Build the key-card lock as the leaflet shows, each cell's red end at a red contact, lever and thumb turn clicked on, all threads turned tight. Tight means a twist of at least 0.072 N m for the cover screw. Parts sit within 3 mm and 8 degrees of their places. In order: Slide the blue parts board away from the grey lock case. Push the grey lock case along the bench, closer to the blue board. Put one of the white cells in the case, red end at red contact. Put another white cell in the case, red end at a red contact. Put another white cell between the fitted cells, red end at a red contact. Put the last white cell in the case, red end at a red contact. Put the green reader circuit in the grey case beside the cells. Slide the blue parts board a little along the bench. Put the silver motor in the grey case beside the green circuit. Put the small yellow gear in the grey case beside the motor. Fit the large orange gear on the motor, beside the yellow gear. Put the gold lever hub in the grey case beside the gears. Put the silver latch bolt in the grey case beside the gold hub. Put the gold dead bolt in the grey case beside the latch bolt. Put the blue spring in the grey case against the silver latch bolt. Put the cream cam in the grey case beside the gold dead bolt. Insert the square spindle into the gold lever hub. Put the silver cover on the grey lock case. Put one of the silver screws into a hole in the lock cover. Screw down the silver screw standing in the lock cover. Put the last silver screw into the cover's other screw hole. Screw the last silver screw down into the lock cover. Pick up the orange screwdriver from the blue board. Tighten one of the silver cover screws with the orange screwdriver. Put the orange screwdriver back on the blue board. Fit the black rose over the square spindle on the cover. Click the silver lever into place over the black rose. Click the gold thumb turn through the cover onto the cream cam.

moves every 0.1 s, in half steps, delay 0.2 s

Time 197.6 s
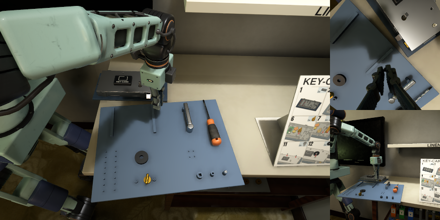C554 R497632353501600499537500593008e456530282

R426490595502474500500e524492557
R426492595502472500500
R426492593500474502500
R426492593502474502500
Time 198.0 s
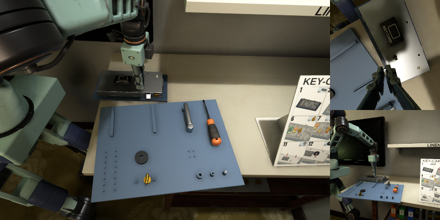C554 R481630375502600499517500598008e461528294

R430494589502474500500
R443496574502480500500e517506567
R458504554502486500500e516512551
R477522529502492502500
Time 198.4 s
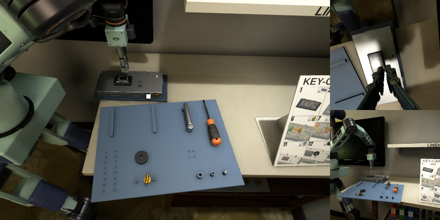C554 R465629395501600500498501600008e466526311

R492536510
R500526500
R500508500
hold
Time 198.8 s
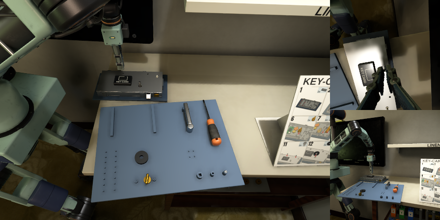C554 R461634400500600500493500600008e469529320

hold
R504508500
R506514500
R504512500
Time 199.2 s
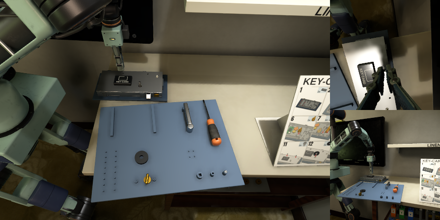C554 R461634400501600500493500600008e469530320

R500506500
R500506500
R500508500
R500506500
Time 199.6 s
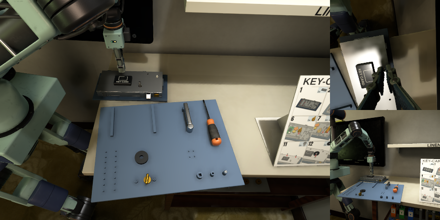C554 R462636400501600500493500600008e470531320

hold
hold
R500506500
R500512500
R500512500
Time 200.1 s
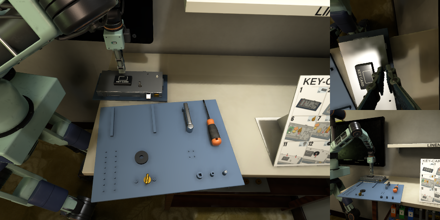C554 R462638400501600500493500600008e470531321

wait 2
R498508498
R498504496
R500502496
R502502498
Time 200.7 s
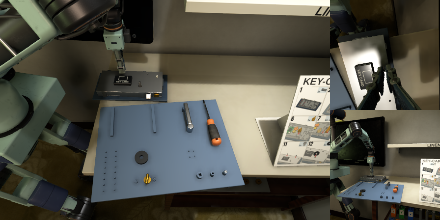C554 R462638400501600501493500600008e470531321

R504502502
hold
R500502504
R496500504
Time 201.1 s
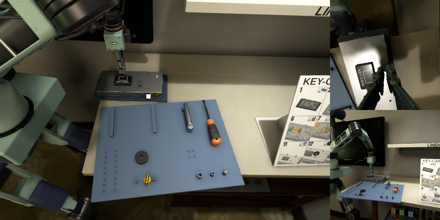C554 R462638400501600500493500600008e470531321

R496500502
R494500500500498500500
R496500498
R498500500
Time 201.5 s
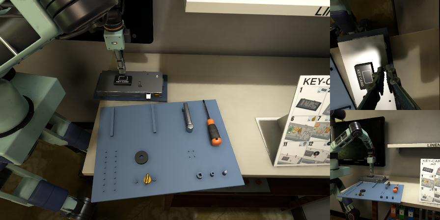C554 R462638401501600500493500600008e470531322

R500504500
R498508500
hold
R498502500
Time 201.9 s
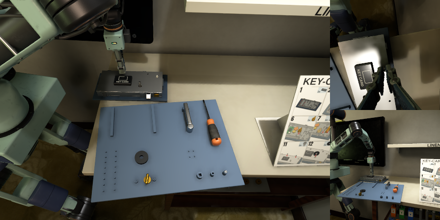C554 R462638401501600500492500600008e470531322

hold
hold
R498504500500528500500e498498502
R498504500500560502500
R498504500500584502500
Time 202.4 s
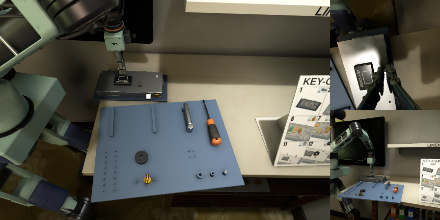C554 R462639400501600500492500600008e471532322

R498504500500600502500e479468517
R498504498500608502500
R498504498498612502500e475466523
R498504498498612502500
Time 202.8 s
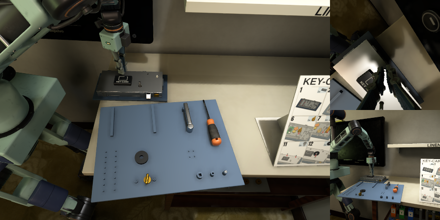C554 R462639401501600500549499587008e467527324

R498504498498610502500e473468525
R498504498498610500500
R498504498498610502500e471472527
R498504498498610502500
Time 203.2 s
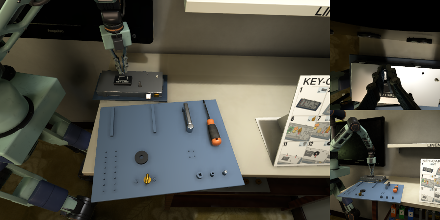C554 R462639401500600500598500522008e461519329

R496504498498610502500e471474527
R496504498498612500500
R496504498500612502500
R496504498500612502500e471480523
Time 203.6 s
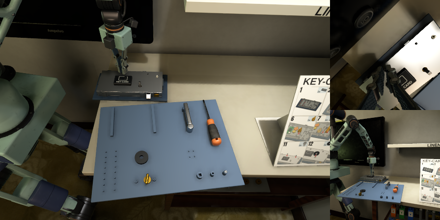C554 R462639401500600499582500443008e454512334

R496504498498606502500
R496504498498592502500
R496504498500572502500
R496504498500540500500
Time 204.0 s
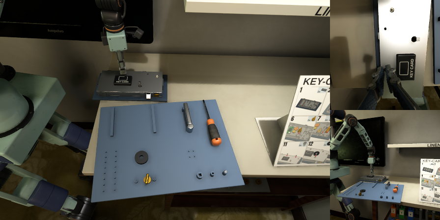C554 R462639401500600500513500401008e447507340

R496504500498514500500
hold
hold
R498504500500472502510
